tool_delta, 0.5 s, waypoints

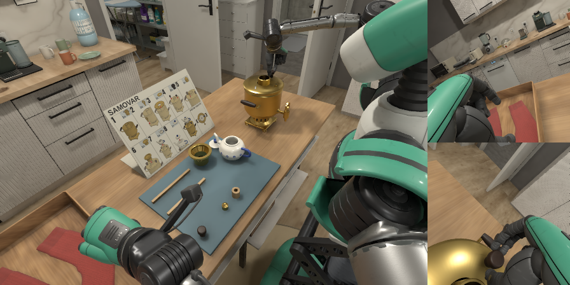R 224 455 994, -1 100 -1, 46 1 89, 28, tips 15 25 124, 24 68 126, 6 69 125, -10 41 61, -21 39 55. L -218 419 240, -34 86 37, 83 46 -31, 32, tips 16 -14 124, 15 -79 126, 6 -44 74, -10 -40 66, -21 -39 60. Base. Camera 699, -4 65 76, 100 6 0

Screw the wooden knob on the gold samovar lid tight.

R498501500501498373501t500500500i500500500m500500500r500500503l501500503 L500500500500500500501t500500500i500500500m500500500r500500499l501500499
